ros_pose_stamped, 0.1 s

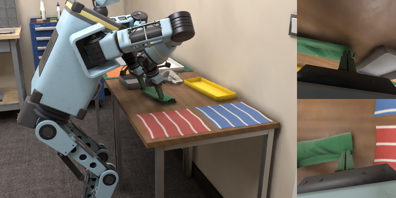R 382 -105 829, 36 8 -93, 22 -97 0, 2. L 344 75 827, 37 7 -93, -22 98 -1, 2. Base. Camera -146 -1612 1381, 28 90 -34, 95 -30 -1
right_pose: {position: {x: 0.3819, y: -0.1051, z: 0.8291}, orientation: {x: -0.976, y: -0.110, z: -0.185, w: 0.020}}
right_gripper: {position: 0.0017}
left_pose: {position: {x: 0.3435, y: 0.0749, z: 0.8273}, orientation: {x: -0.109, y: 0.976, z: 0.017, w: 0.189}}
left_gripper: {position: 0.0016}
base: {forward: 0.0000, left: 0.0000, turn_left: 0.000}

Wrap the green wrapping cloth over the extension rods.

right_pose: {position: {x: 0.3828, y: -0.1053, z: 0.8277}, orientation: {x: -0.978, y: -0.111, z: -0.178, w: 0.019}}
right_gripper: {position: 0.0000}
left_pose: {position: {x: 0.3441, y: 0.0752, z: 0.8264}, orientation: {x: -0.108, y: 0.977, z: 0.017, w: 0.184}}
left_gripper: {position: 0.0000}
